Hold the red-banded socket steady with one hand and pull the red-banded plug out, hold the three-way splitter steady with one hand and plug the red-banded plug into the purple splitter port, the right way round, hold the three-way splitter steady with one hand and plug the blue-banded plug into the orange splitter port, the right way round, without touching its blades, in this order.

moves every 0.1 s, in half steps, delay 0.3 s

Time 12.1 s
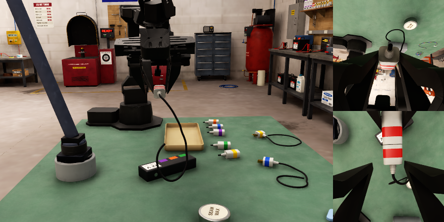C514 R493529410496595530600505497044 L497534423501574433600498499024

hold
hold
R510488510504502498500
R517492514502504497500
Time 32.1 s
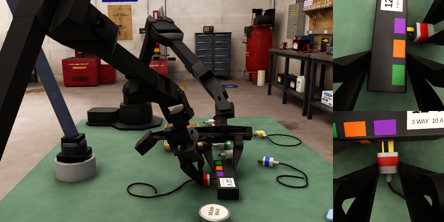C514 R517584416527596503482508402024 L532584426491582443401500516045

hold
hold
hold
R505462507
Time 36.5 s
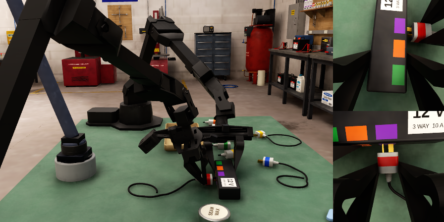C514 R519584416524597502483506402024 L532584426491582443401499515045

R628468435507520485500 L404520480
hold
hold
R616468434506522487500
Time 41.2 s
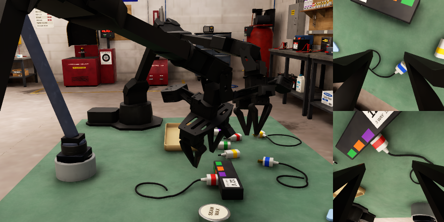C514 R520565411489589544421520442066 L557563438499598478490522597044

R547508489542582531500 L529548508532558472500
R533530503535576530500 L511550499527546478500
R519536515527562524500 L501530493517530485500
R512538517521550519500
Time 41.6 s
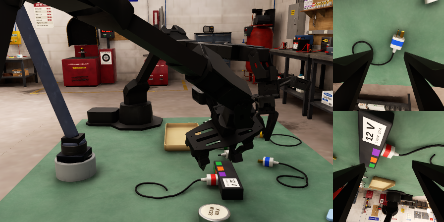C514 R528567407498574567401509487066 L566570443512599496530500595044

R506524512514532511500
hold
hold
hold
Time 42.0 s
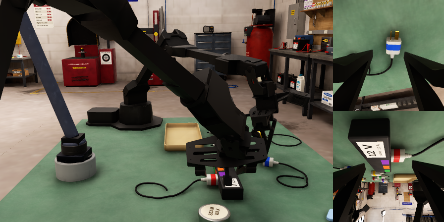C514 R531573408511566574402497518066 L566575443517598503541491591044

R516484502506498499500
R531476499507494501500
R544470499508490499500
R551468494508492499500
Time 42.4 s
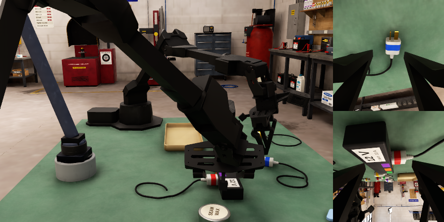C514 R531574408513565575402495520066 L566575443517598503541490591044

R538472494
R524478499
hold
hold
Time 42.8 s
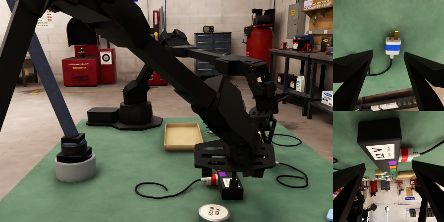C514 R535573407508563577401493515066 L566575443517598503541490591044

R511490509502498497500 L509494502497500498500
R510496513504498495500 L516502505
R510506516502496494500 L522510507497496498500
R509512517502494494500 L527514508498494496500
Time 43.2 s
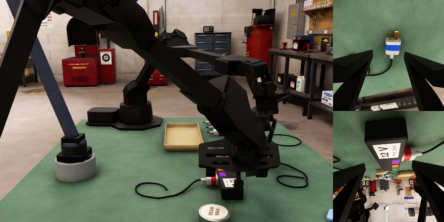C514 R536572407506563577401493514066 L566575443517598503541490591044

R509512517 L528514504497494495500
R506510518502496494500 L524508499
R506504518 L521502493495496496500
R506500518 L518496494495496496500
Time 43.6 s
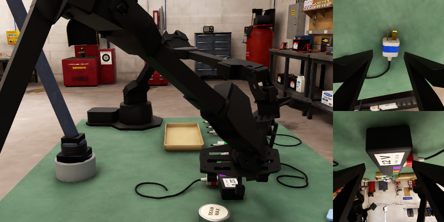C514 R537577408505563577401493512066 L568579444518598503540490591044

R506494515504498495500
hold
hold
R507482511504498495460 L514476496494498495460
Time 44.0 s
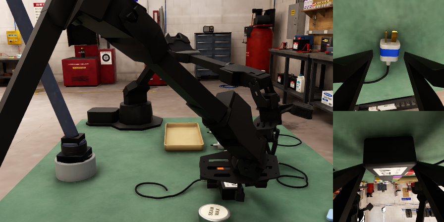C514 R536580409505564577401494511066 L569583443517598503540490591044

R507482511504500495460 L514476496494498495460
R507482511504500495460 L514476496494498495460
R507482511504500495460
R505482509502498497460
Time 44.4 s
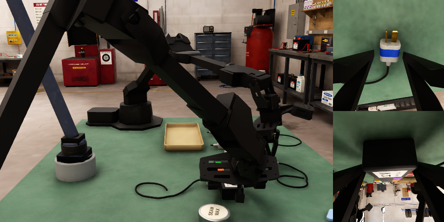C514 R536580409505563577401494511053 L570583443518598503539490591031

R505482509502498497490
R505482509502498497490
R507482508502500497490
hold
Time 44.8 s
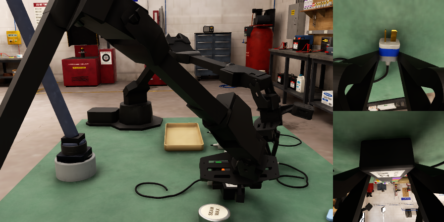C514 R537580409505563577401494511044 L570583443518598503539490591024

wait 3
L512434497494498495500
L511392499492502494500
L508352499495518496500
L503320502497538500500
L479292514500560503500
L453278527499576504500
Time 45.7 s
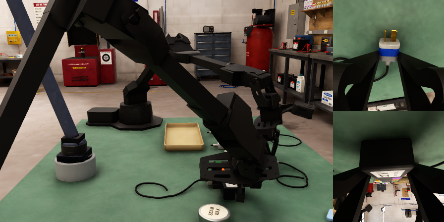C514 R537580409505564577401494511044 L569580444516599504540489591024

L426284529498586503500
L407312524498592506500
L390362507504596508500
L382394486503600510500
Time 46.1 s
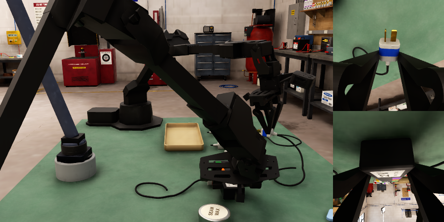C514 R537580409505564577401494511044 L567561445513599504564489576024

L381418467501600508500
L382438456498600509500
L387462449497598510500
L388480445497598510500
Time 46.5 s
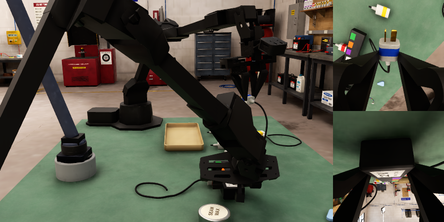C514 R537580409505564577401494511044 L553540448507600502594493533024

L392490443494598511500
L392498440493600509500
L395510433491600511500
L399524428489600511500
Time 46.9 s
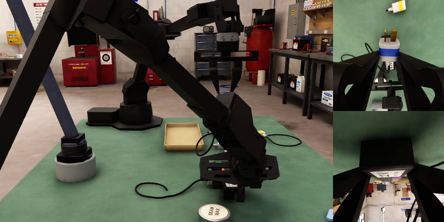C514 R537580409505564577401494511044 L536538441500600503598501478024

L411542438487600510500
L431564456484598510500
L464608474487596513500
L495648491493590515500
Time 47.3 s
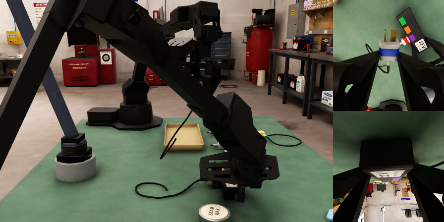C514 R537580409505564577401494511044 L518543431493600503565507425024

L518654496494574513500
L531632499494554511500
L541594497493530505500
L542558492493514502500
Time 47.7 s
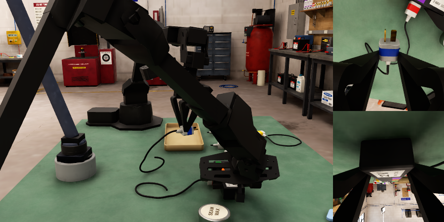C514 R537580409505564577401494511044 L511558427488599503521505402024

L540530491493504499500
L536512490494500498500
L530494488
L521486489
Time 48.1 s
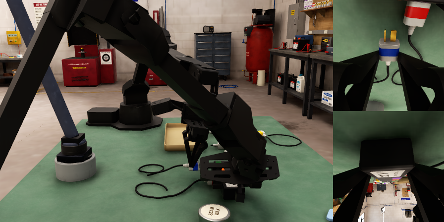C514 R537580409505564577401494511044 L515578427484599505497505400024

hold
hold
L512480491494504501500
L513480490495506503500
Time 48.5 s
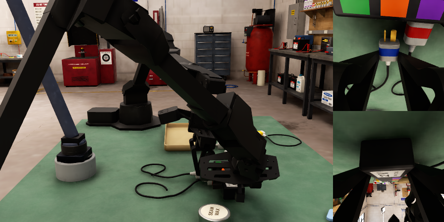C514 R537580409505564577401494511044 L519582426484599505497504400024

L517480491496504505500
L523480493
hold
hold
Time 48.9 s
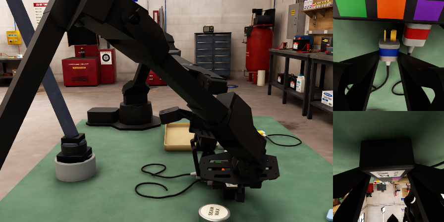C514 R537580409505564577401494511044 L519582426482598506494505400024

hold
hold
L511480493
L513480493495498496500
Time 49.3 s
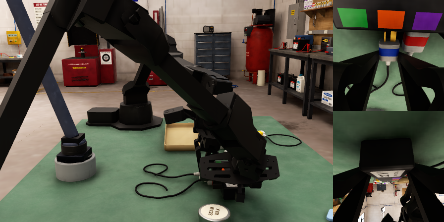C514 R537580409505564577401494511044 L521582426481598506495505400024

L516480492
L519480495
L524480496
L530480498
L531480499
hold
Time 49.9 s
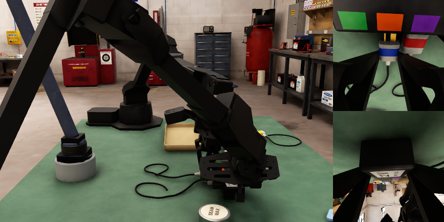C514 R537580409505564577401494511044 L521582426482598506494505400024

hold
hold
L520478498
L514478496497496498500
L513478493
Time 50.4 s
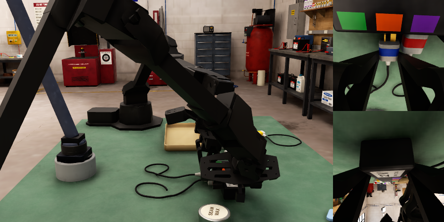C514 R537580409505564577401494511044 L522582426481598507494506400024

L515478494495496496500
L522480495
L528480497
L530480498
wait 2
L509470492492498497500
L494462488
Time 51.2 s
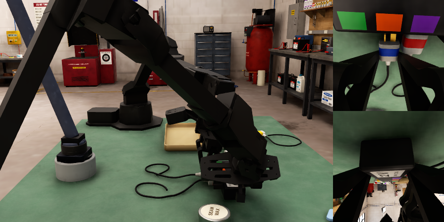C514 R537580409505564577401494512044 L522582425481598507494506400024

L490460487491500495500
L490458490492500494500
hold
R503482510
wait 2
L500454490
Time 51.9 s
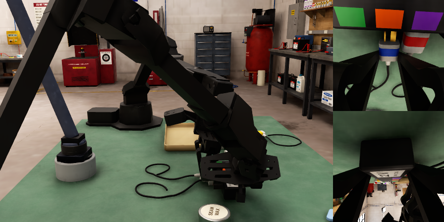C514 R537580409505564577401494511044 L521583426482598508494507400024

L501454493492498494500
L501452493
hold
L500454490492500494500
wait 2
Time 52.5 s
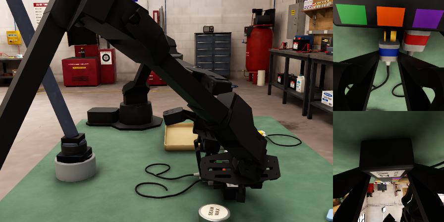C514 R537580409505564577401494511044 L521582426483598508495507400024

hold
L500456490489502494500
L503456490489504494500
L507456491488504496500
L513456493487502497500
